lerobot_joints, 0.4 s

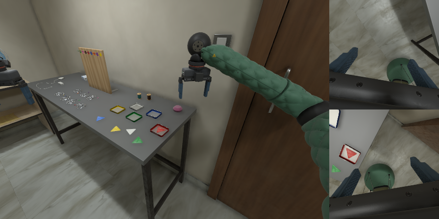R joints 83 49 -59 112 -85 115 -117, 698 -242 194, 0 0 -100, 0 -100 0, 110. L joints 82 65 -57 101 91 -115 35, 724 492 204, 0 0 -100, 0 -100 0, 110. Torso joints 469. Camera 150 -14 452, 85 -15 -50, -17 -99 0
{"right_j1.pos": 83.0, "right_j2.pos": 48.6, "right_j3.pos": -59.1, "right_j4.pos": 111.7, "right_j5.pos": -85.1, "right_j6.pos": 115.3, "right_j7.pos": -117.1, "right_grip.pos": 100, "left_j1.pos": 82.1, "left_j2.pos": 65.3, "left_j3.pos": -57.4, "left_j4.pos": 101.2, "left_j5.pos": 91.4, "left_j6.pos": -115.3, "left_j7.pos": 35.2, "left_grip.pos": 100, "t1.pos": 468.5}

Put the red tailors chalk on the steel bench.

{"right_j1.pos": 85.1, "right_j2.pos": 48.5, "right_j3.pos": -62.4, "right_j4.pos": 111.7, "right_j5.pos": -84.4, "right_j6.pos": 113.3, "right_j7.pos": -113.5, "right_grip.pos": 64, "left_j1.pos": 82.0, "left_j2.pos": 65.3, "left_j3.pos": -57.4, "left_j4.pos": 101.2, "left_j5.pos": 91.4, "left_j6.pos": -115.2, "left_j7.pos": 35.1, "left_grip.pos": 100, "t1.pos": 469.2}
